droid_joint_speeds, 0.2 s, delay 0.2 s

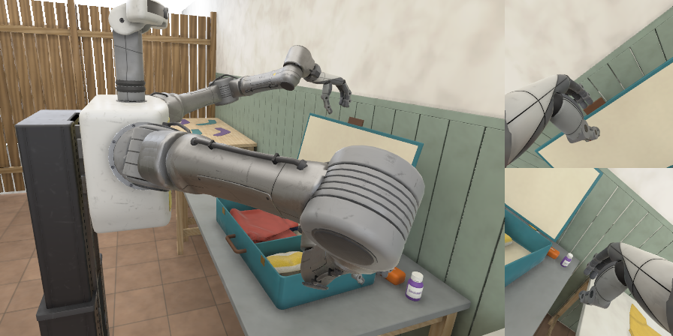R joints 74 81 -116 129 -18 -51 121, 575 -284 212, 36 5 -93, 93 11 36, 34, tips 14 26 134, 25 76 135, 7 76 135, -11 76 132. L joints 85 59 -58 108 47 -81 69, 754 193 552, 36 2 -93, -93 -5 -36, 50, tips 13 -18 134, 25 -84 136, 6 -84 135, -11 -84 132. Torso joints 792. Base. Camera 61 -828 685, 33 89 -30, 94 -33 5

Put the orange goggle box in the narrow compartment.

[0.02, 0.01, 0.00, 0.01, 0.02, 0.01, -0.01, 0.67, 0.000, 0.000, 0.000, 0.000, 0.000, 0.000, 0.000, 0.000, 0.000, 0.000, 0.000, 0.000, 0.10, -0.09, -0.13, -0.35, 0.03, 0.20, -0.13, 0.52, 0.000, 0.000, 0.000, 0.000, 0.000, 0.000, 0.000, 0.000, 0.000, 0.000, 0.000, 0.000, -0.009, 0.000, 0.000, 0.00]
